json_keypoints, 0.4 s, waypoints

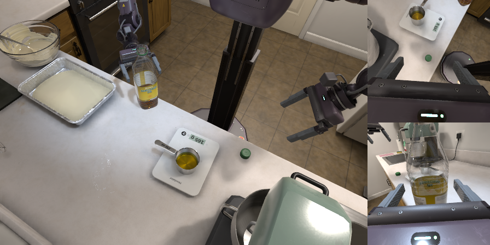R 399 -226 137, 59 80 -11, 81 -59 0, 110. L 408 287 234, 25 -53 -81, -91 -42 0, 110. Camera 898 197 750, -52 -25 -82, -50 87 5
{"right": {"points": [328.6, -322.0, 149.8, 346.2, -187.3, 137.0, 451.4, -263.8, 137.3]}, "left": {"points": [377.8, 350.8, 331.2, 348.5, 259.5, 234.0, 466.6, 313.7, 234.4]}}

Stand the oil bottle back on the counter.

{"right": {"points": [283.2, -383.8, 167.1, 301.3, -248.7, 160.8, 406.3, -325.3, 161.2]}, "left": {"points": [377.2, 350.2, 331.5, 348.0, 259.0, 234.4, 466.1, 313.2, 234.8]}}
